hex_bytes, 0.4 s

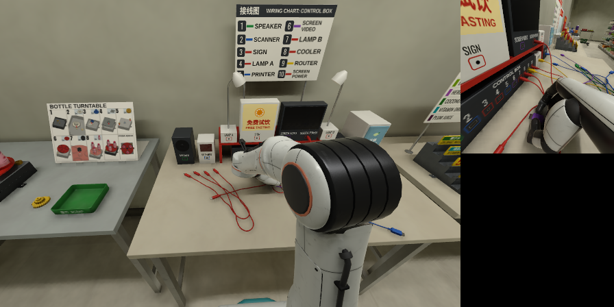R 163 615 641, -6 86 50, 99 0 13, 5, tips 25 46 155, 25 83 158, 9 63 92, -14 60 82, -31 58 74. Base. Head -3 37. Camera 622, 0 60 80, 100 0 0

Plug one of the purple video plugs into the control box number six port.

7FB7FF802800800800E5C7FE7B68017F18668028007F28208027F381A7F87F3818800800800800800
